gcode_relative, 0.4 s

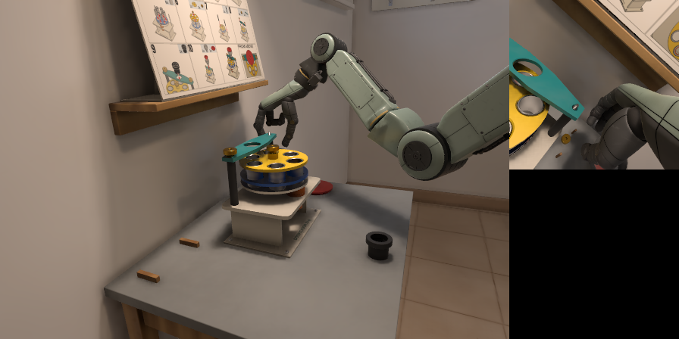R 592 -447 175, 6 -4 -100, 98 -20 7, 33, tips 20 31 148, 31 82 150, 8 82 150, -13 48 80. Camera 500 439 397, 17 -93 -32, -99 -15 -6

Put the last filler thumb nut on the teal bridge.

G91 G1 X3.6 Y-0.9 Z-9.9 A0.0 B0.0 C3.0 S32.3
